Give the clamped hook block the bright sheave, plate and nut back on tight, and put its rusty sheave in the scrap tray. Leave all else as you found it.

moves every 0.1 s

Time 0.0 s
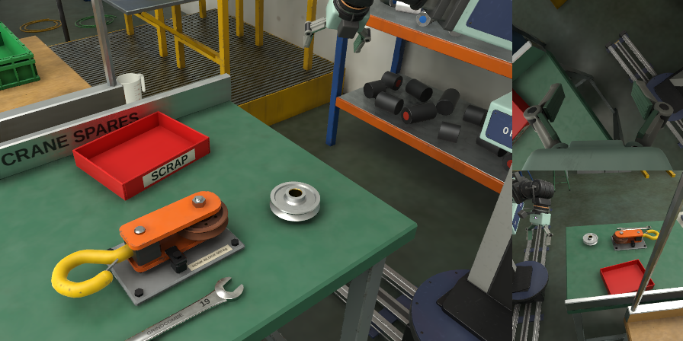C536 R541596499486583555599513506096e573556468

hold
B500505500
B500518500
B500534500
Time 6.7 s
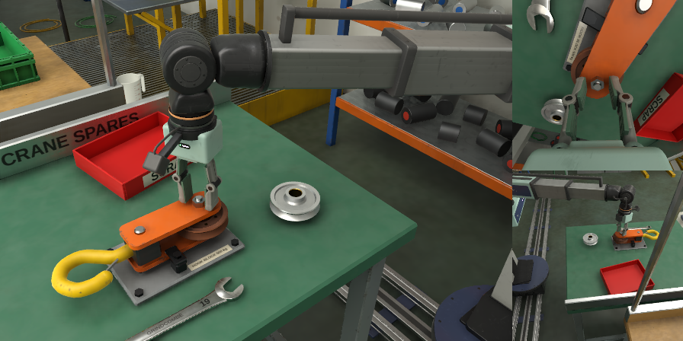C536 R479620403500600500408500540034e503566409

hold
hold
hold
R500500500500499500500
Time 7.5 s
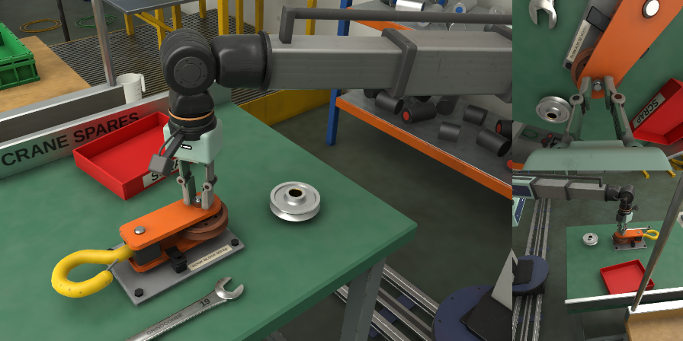C536 R479621403500600500404500530018e503566409

R500500500500477500500
R500500500500480500500
R500500500500483500500
R500500500500485500500
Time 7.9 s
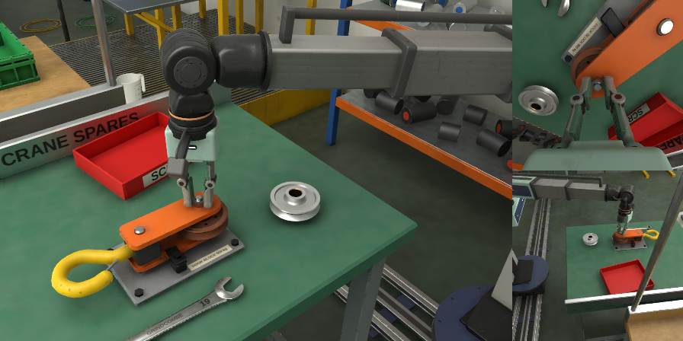C536 R479621403500600500400500505018e503566409

R500500500500485500500
R500500500500483500500
R500500500500469500500
R500500500500452500500
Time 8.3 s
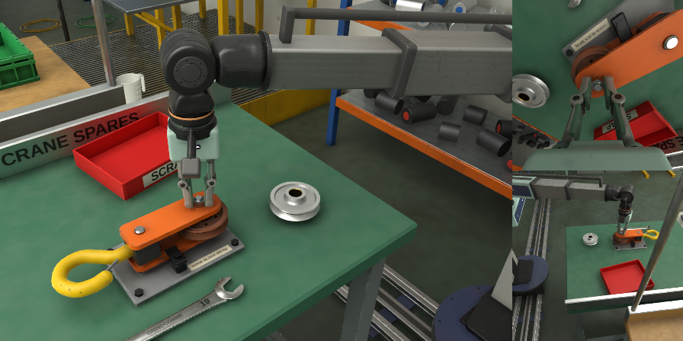C536 R479621403500600500402500483018e503566409

R500500500500440500500
R500500500500435500500
R500500500500434500500
R500500500500433500500
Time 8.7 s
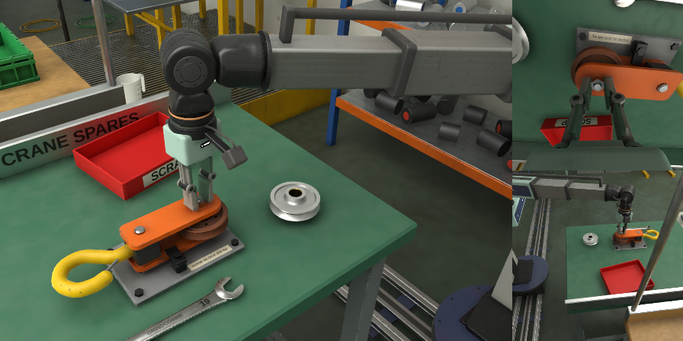C536 R479621403500600500438500422018e503566409

R500500500500433500500
R500500500500433500500
R500500500500433500500
R501500500500433500500
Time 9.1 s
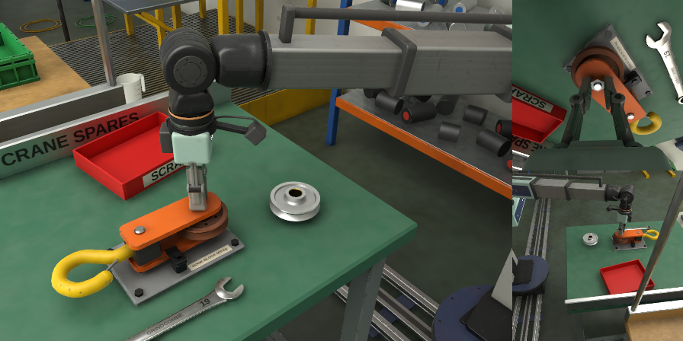C536 R479620403500600500511500401018e503566409

R501500500500433500500
R501500500500433500500
R500500500501433500500
R500500500501433500500
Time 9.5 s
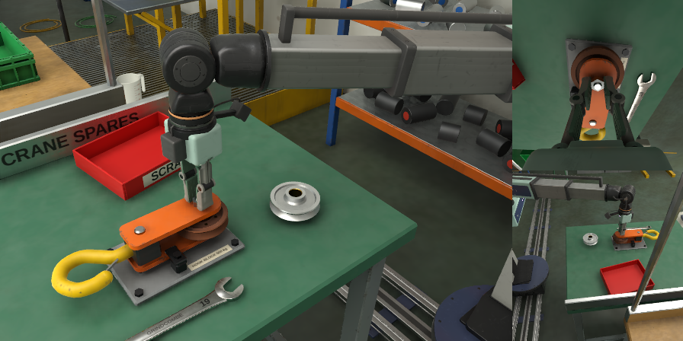C536 R479620403500600500571500430018e503566409

R500500500500433500500
R500500500500433500500
R500500500500433500500
R500500500500433500500
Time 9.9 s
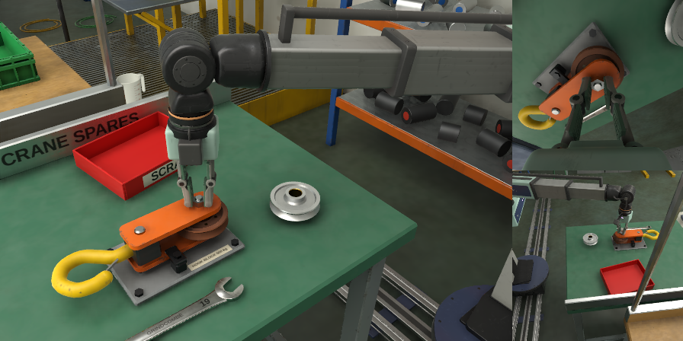C536 R479620403500600500599500511018e503566409

R500500500500433500500
R500500500500433500500
R500500500500433500500
R500500500500437500500
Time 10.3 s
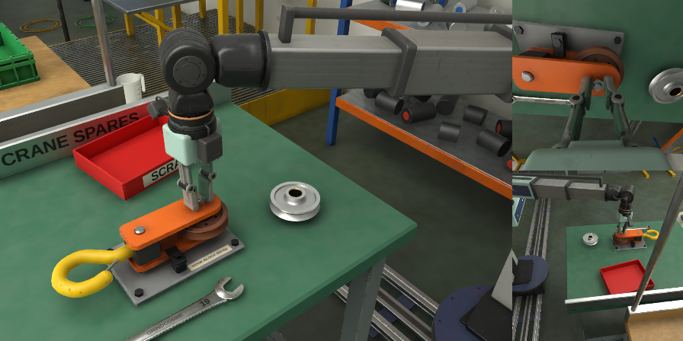C536 R479620403500600500563500578018e503566409

R500500500500455500500
R500500500500476500500
hold
hold
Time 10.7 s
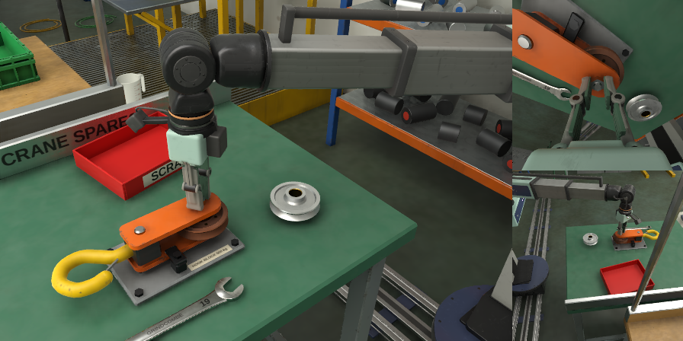C536 R479620403500600500528500596018e503566409

hold
hold
R500500500500500500510
hold
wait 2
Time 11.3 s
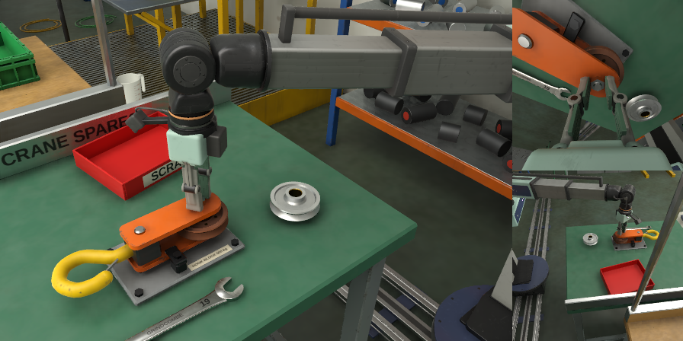C536 R479620403500600500528500596028e503566409

hold
hold
R500500500500512500500
R500500500500533500500
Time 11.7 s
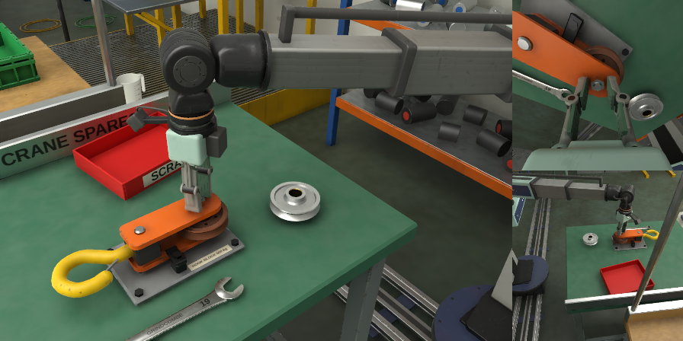C536 R479620403500600500535500594028e503566409

R500500500500553500500
R500501500500564500500
R500501500500567500500
R500500500500568500500
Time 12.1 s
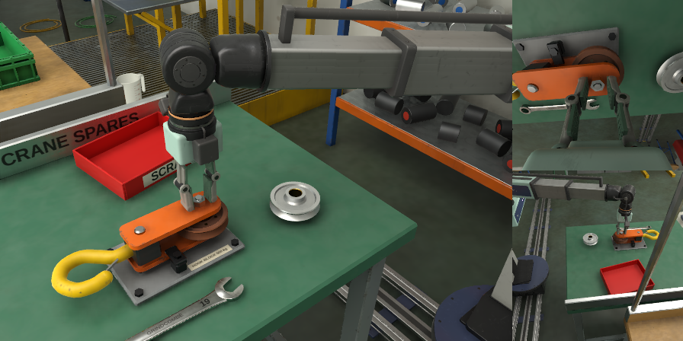C536 R479620403500600500588500547028e503566409

R500500500500569500500
R500500500500569500500
R500500500500569500500
R500500500500569500500
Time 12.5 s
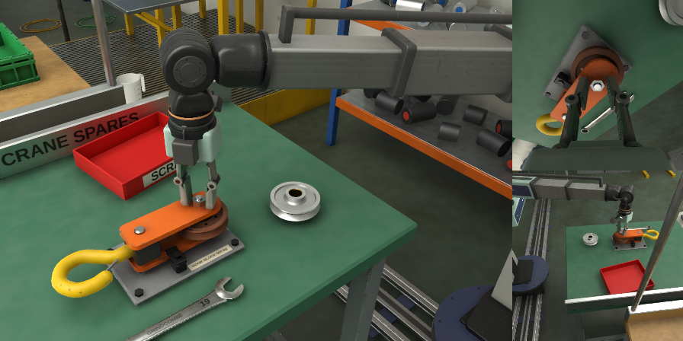C536 R479620403500600500595500469028e503566409

R500500500500569500500
R500500500500569500500
R500500500500568500500
R500500500500568500500
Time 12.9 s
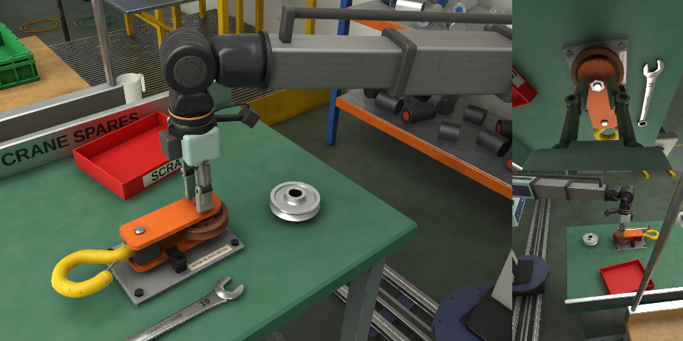C536 R479620403500600500552500415028e503566409

R500500500500569500500
R500500500500569500500
R500500500500569500500
R500500500500569500500
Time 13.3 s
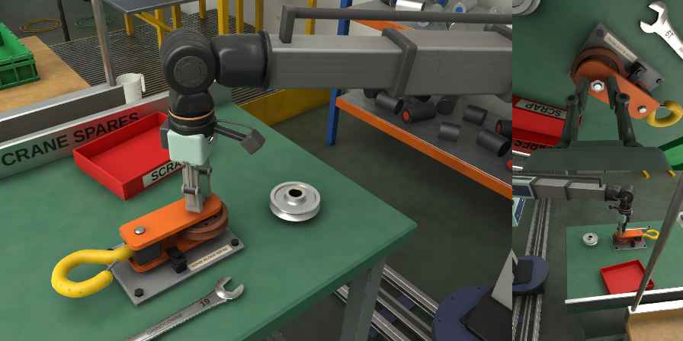C536 R479620403500600500465500406028e503566409

R500500500500569500500
R500500500500569500500
R500500500500569500500
R500500500500569500500
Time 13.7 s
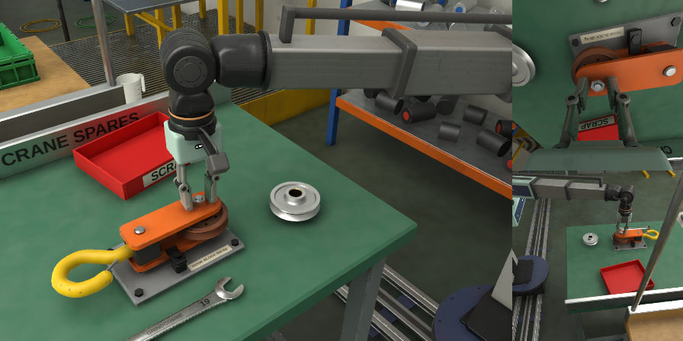C536 R479620403500600500408500460028e503566409

R500500500500568500500
R500500500500568500500
R500500500500569500500
R500500500500569500500
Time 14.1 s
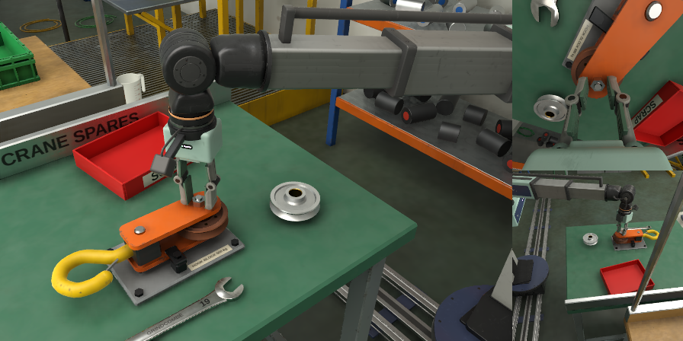C536 R479620403500600500408500538028e503566409

R500500500500557500500
R500500500500535500500
R500500500500516500500
hold
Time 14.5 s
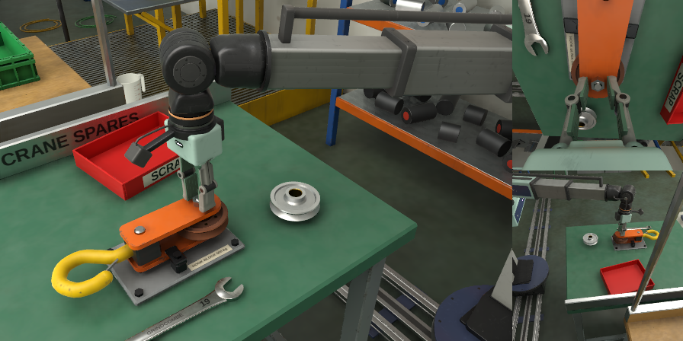C536 R479620403500600500431500572028e503566409

R500500500500501500481
hold
hold
hold
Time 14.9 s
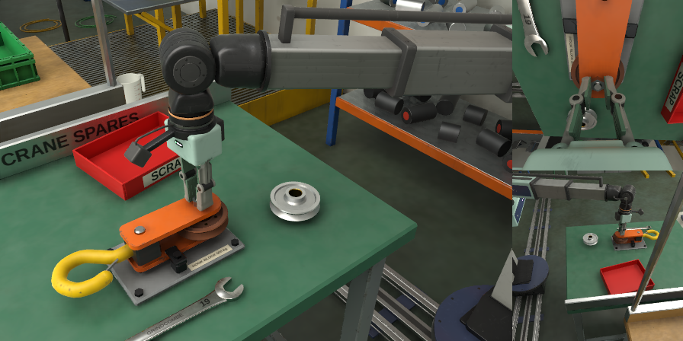C536 R479620403500600500431500572018e503566409

hold
hold
R500500500500488500500
R500500500500467500500
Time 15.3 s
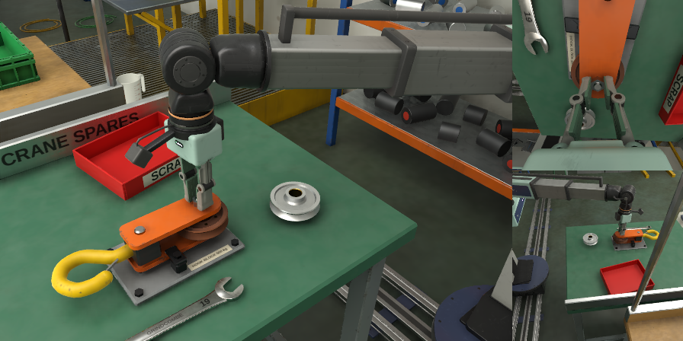C536 R479620403500600500426500567018e503566409

R500500500500447500500
R500500500500436500500
R500500500500433500500
R500500500500432500500
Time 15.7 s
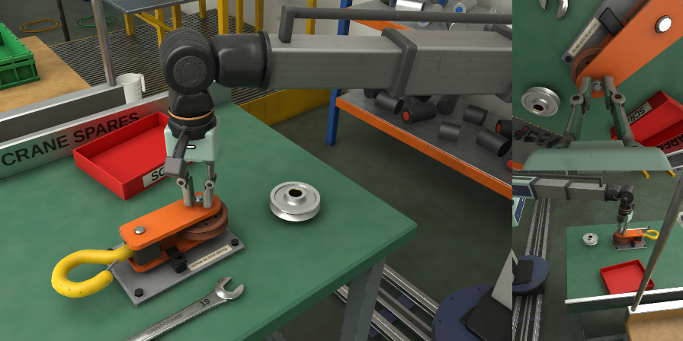C536 R479620403500600500400500501018e503566409

R500500500500431500500
R500500500500431500500
R500500500500431500500
R500500500500431500500
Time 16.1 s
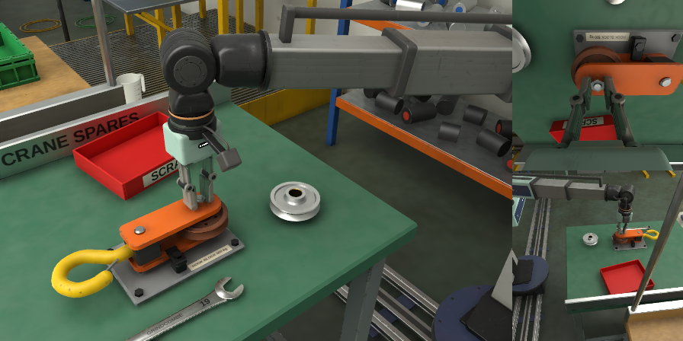C536 R479620403500600500430500429018e503566409

R500500500500431500500
R500500500500432500500
R500500500500432500500
R500500500500431500500
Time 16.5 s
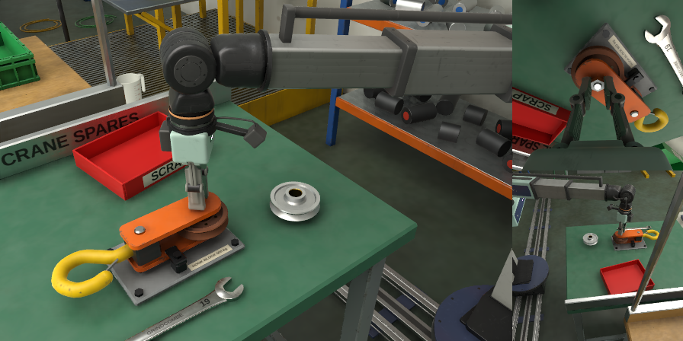C536 R479620403500600500503500400018e503566409

R500500500500431500500
R500500500500431500500
R500500500500431500500
R500500500500431500500
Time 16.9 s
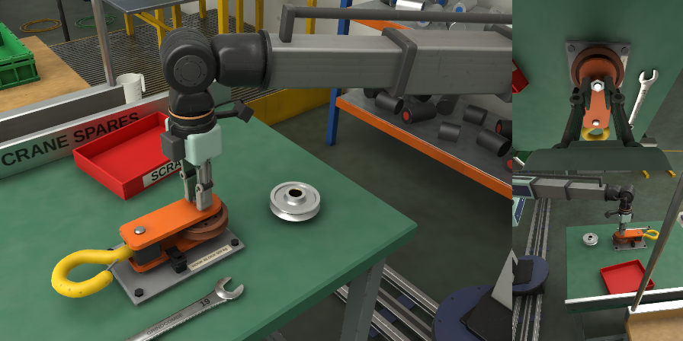C536 R479620403500600500574500433018e503566409

R500500500500431500500
R500500500500432500500
R500500500500432500500
R500500500500431500500
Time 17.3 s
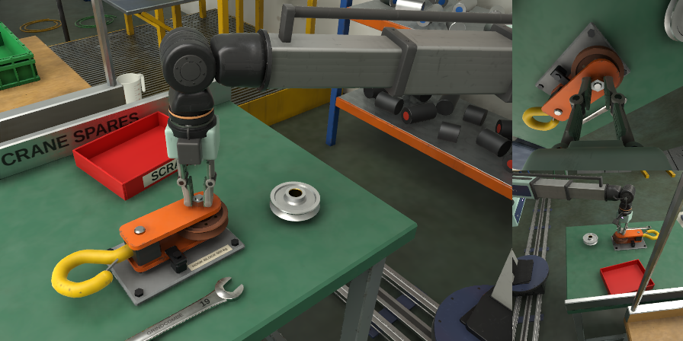C536 R479620403500600500600500506018e503565409

R500500500500431500500
R500500500500431500500
R500500500500431500500
R500500500500431500500
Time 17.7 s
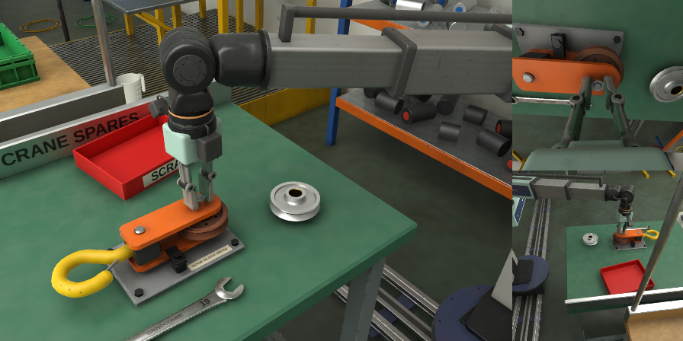C536 R479620403500600500564500577018e503565409

R500500500500443500500
R500500500500465500500
hold
hold
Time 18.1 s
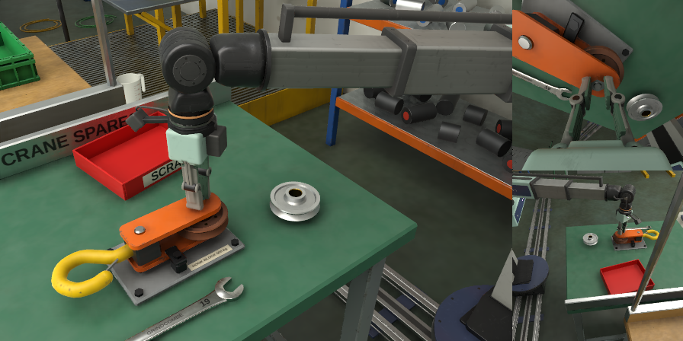C536 R479620403500600500529500596018e503565409

hold
hold
R500500500500500500510
hold
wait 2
